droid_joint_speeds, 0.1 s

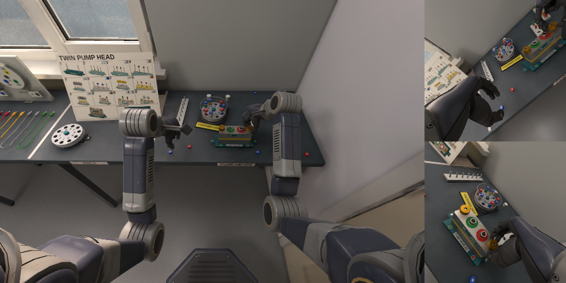R joints -6 37 8 82 8 -83 -19, 601 -156 101, 0 0 -100, 95 32 0, 29, tips 15 25 124, 24 69 125, 6 68 126, -10 40 66, -22 39 59. L joints -14 25 8 108 -3 -97 -3, 503 141 133, -1 1 -100, -99 13 1, 31, tips 15 -24 124, 24 -70 125, 6 -70 125, -10 -40 66, -22 -39 59. Torso joints 582. Base. Head 0 52. Camera 109 0 636, 61 0 -79, 0 -100 0

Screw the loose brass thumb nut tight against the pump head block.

[-0.02, 0.00, -0.01, 0.00, -0.01, 0.00, 0.02, 0.80, 0.000, 0.000, 0.000, 0.000, 0.000, 0.000, 0.000, 0.000, 0.000, 0.000, 0.000, 0.000, 0.000, 0.000, 0.000, 0.00, 0.00, 0.00, 0.00, 0.00, 0.00, 0.00, 0.68, 0.000, 0.000, 0.000, 0.000, 0.000, 0.000, 0.000, 0.000, 0.000, 0.000, 0.000, 0.000, 0.000, 0.000, 0.000, 0.000, 0.000, 0.000, 0.00, 0.00, 0.00]
